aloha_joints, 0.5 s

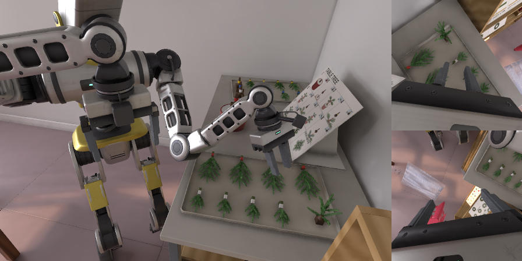R joints 117 13 -91 87 -64 97 -105, 404 0 1085, 0 0 -100, 0 100 0, 110. L joints 46 -8 32 108 -27 -114 139, 496 380 946, 44 16 -88, 8 -99 -13, 36. Torso joints 364. Base. Camera 796 -44 1376, -73 38 -56, 46 89 1
[0.802, -0.137, 0.554, 1.886, -0.468, -1.988, 2.428, 0.33, 2.041, 0.230, -1.582, 1.515, -1.117, 1.688, -1.832, 1.00, 0.364, 0.000, 0.000, 0.000]

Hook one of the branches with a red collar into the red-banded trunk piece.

[0.880, -0.072, 0.616, 1.747, -0.570, -2.018, 1.646, 0.23, 2.042, 0.229, -1.582, 1.512, -1.116, 1.690, -1.833, 1.00, 0.364, 0.000, 0.000, 0.000]
